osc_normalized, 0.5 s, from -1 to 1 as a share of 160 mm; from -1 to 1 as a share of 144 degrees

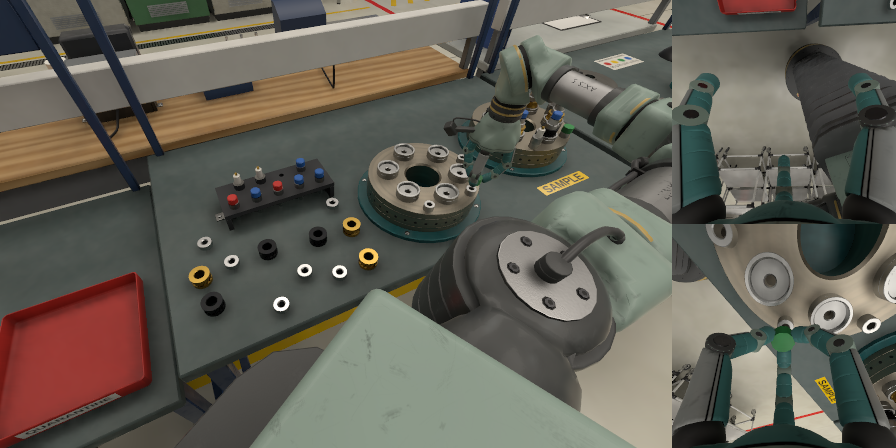R 150 -696 122, 0 1 -100, 2 -100 -1, 20, tips 0 -20 145, 15 9 146, -14 8 145. L 356 126 364, 0 0 -100, 0 -100 0, 142, tips 0 82 147, 71 -41 147, -71 -41 147. Base. Head -53 49. Camera 71 -65 591, 40 -53 -75, -80 -60 0

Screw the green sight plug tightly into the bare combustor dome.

[0.005, -0.019, -0.030, 0.000, 0.000, 0.000, 0.93, 0.000, 0.000, 0.000, 0.000, 0.000, 0.000, 0.000, 0.000, 0.000, 0.000, 0.002, 0.000, 0.000, 0.000, 0.000, -1.00, 0.000, 0.000, 0.000, 0.000, 0.000, 0.000, 0.000, 0.000, 0.000, 0.000, 0.000, 0.000, 0.000, 0.000]
